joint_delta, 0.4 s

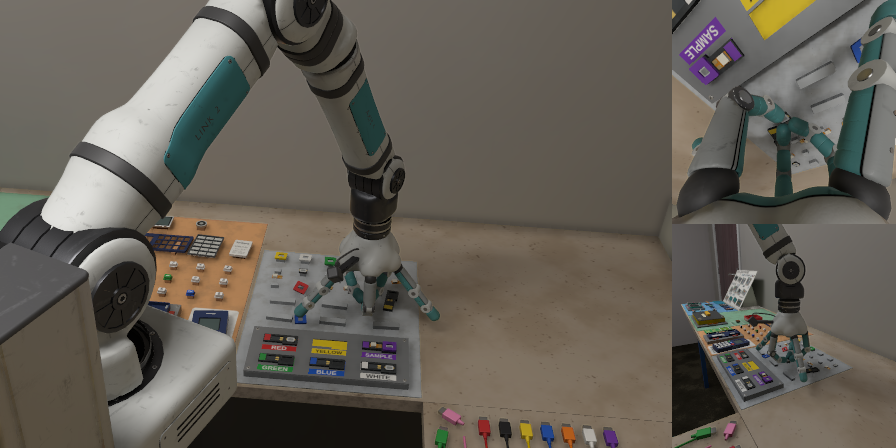R joints 9 49 99 0 32 -35, 597 -81 29, 0 0 -100, 90 44 0, 10, tips 0 -13 133, 110 -35 132, 8 11 134, -8 10 133, -110 -36 132. Torso joints 736. Base. Camera -356 -451 822, 77 35 -53, 44 -90 4

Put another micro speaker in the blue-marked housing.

R527433651502420497490t500502499i500500500m499498499r501498499l499500499 B500500500
